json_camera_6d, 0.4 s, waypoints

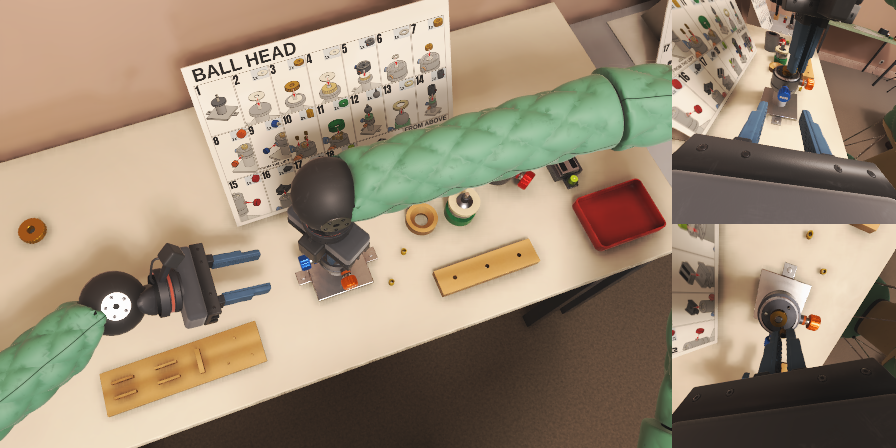R -11 43 873, 0 38 93, 76 60 -24, 9. L -121 74 879, 89 -17 43, 34 87 -35, 45. Camera 950, 0 -37 -93
{"right": {"position": [-0.011, 0.043, 0.873], "rotation": [0.650, -0.703, 0.288, 0.760, 0.602, -0.244], "gripper": 0.009}, "left": {"position": [-0.121, 0.074, 0.879], "rotation": [0.321, -0.460, -0.828, 0.337, 0.872, -0.354], "gripper": 0.045}}

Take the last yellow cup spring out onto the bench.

{"right": {"position": [0.048, 0.059, 0.871], "rotation": [0.648, -0.705, 0.289, 0.762, 0.601, -0.241], "gripper": 0.006}, "left": {"position": [-0.121, 0.074, 0.879], "rotation": [0.328, -0.457, -0.827, 0.336, 0.874, -0.350], "gripper": 0.045}}
